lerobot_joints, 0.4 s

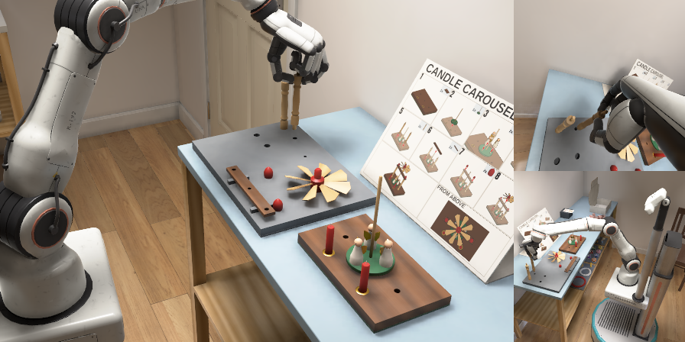R joints -34 27 70 -56 78 46, 695 301 989, 0 -1 -100, 91 -42 0, 4, tips 24 48 154, 26 83 157, 9 64 89, -15 60 80, -31 59 72. Torso joints 378. Base. Camera 129 -967 1609, 29 80 -53, 94 -34 0
{"j1.pos": -33.7, "j2.pos": 26.9, "j3.pos": 70.5, "j4.pos": -56.3, "j5.pos": 77.5, "j6.pos": 46.2, "grip.pos": 3, "thumb_x.pos": 24.2, "thumb_y.pos": 47.7, "thumb_z.pos": 154.2, "index_x.pos": 25.9, "index_y.pos": 82.6, "index_z.pos": 156.7, "middle_x.pos": 9.3, "middle_y.pos": 63.7, "middle_z.pos": 89.5, "ring_x.pos": -14.6, "ring_y.pos": 60.3, "ring_z.pos": 79.8, "little_x.pos": -31.1, "little_y.pos": 59.3, "little_z.pos": 72.3, "t1.pos": 378.1, "forward.pos": 0.0, "left.pos": 0.0, "turn_left.pos": 0.0}

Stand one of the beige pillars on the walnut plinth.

{"j1.pos": -29.7, "j2.pos": 24.1, "j3.pos": 70.7, "j4.pos": -54.5, "j5.pos": 77.4, "j6.pos": 41.0, "grip.pos": 0, "thumb_x.pos": 25.4, "thumb_y.pos": 56.9, "thumb_z.pos": 149.9, "index_x.pos": 27.5, "index_y.pos": 73.5, "index_z.pos": 151.9, "middle_x.pos": 9.4, "middle_y.pos": 63.7, "middle_z.pos": 89.4, "ring_x.pos": -14.9, "ring_y.pos": 60.7, "ring_z.pos": 79.4, "little_x.pos": -30.0, "little_y.pos": 58.4, "little_z.pos": 72.9, "t1.pos": 378.0, "forward.pos": -0.1, "left.pos": -0.1, "turn_left.pos": 0.0}
